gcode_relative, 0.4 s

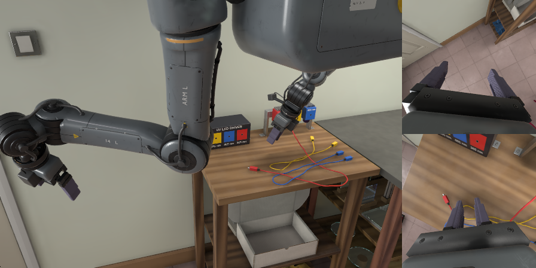R 422 -263 109, 37 15 -92, 41 -91 1, 27. L 335 483 203, 37 -20 -91, -75 -64 -16, 94. Base. Camera -403 440 663, 80 -39 -45, -45 -89 -2

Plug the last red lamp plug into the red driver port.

T1 G91 G1 X-26.4 Y55.4 Z-32.3 A0.1 B0.8 C14.3 S27.2
